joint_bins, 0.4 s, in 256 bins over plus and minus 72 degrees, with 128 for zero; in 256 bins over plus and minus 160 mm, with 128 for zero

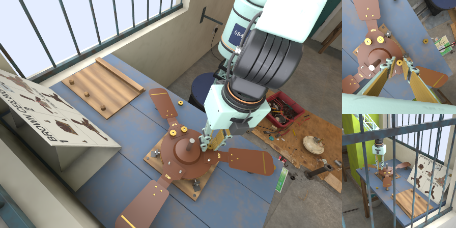R joints -13 55 86 1 40 -32, 894 200 95, -1 1 -100, -69 73 2, 27. Torso joints 158. Camera 1220 199 610, -53 -27 -81, -59 80 12

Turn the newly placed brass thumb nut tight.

127 126 133 128 125 129 38 128
